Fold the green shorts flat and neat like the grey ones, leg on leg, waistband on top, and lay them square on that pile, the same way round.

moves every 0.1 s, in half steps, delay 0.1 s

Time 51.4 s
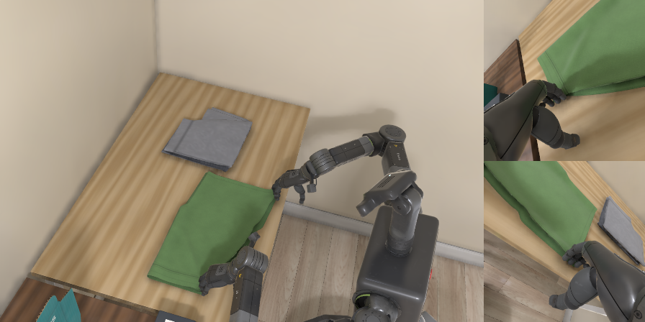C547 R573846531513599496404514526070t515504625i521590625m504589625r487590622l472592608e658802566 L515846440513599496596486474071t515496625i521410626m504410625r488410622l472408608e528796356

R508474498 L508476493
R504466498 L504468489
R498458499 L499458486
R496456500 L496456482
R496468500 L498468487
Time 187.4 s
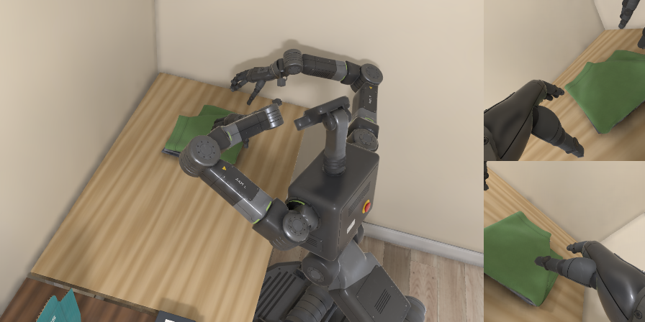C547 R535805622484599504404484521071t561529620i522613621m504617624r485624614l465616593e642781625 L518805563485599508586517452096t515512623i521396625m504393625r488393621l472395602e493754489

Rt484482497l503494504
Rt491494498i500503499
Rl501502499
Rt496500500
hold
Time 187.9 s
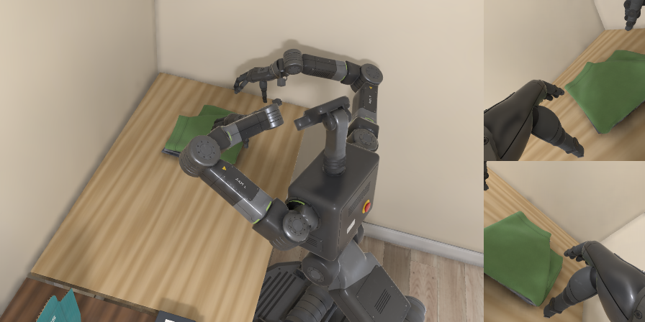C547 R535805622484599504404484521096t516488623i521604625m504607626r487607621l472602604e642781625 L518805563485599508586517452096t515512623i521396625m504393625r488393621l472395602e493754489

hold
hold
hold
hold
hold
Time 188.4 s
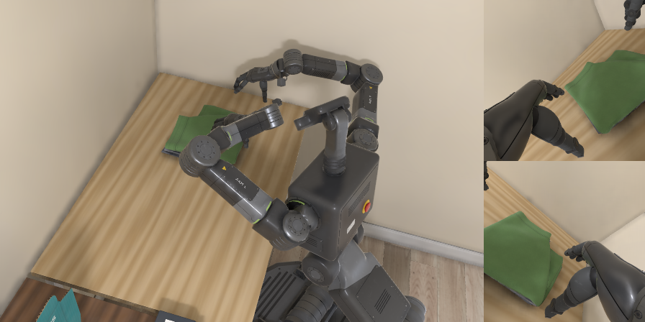C547 R535805622484599504404484521096t515488623i521604625m504606626r487607621l472604602e642781625 L518805563485599508586517452096t515512623i521396625m504393625r488393621l472395602e493754489

hold
hold
hold
hold
hold
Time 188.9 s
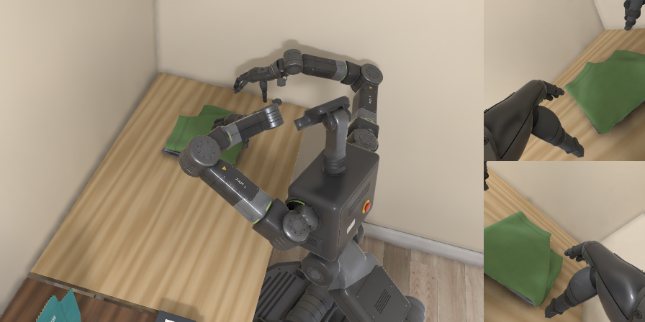C547 R535805622484599504404484521096t515488623i521604625m504606626r487607621l472604602e642781625 L518805563485599508586517452096t515512623i521396625m504393625r488393621l472395602e493754489

done
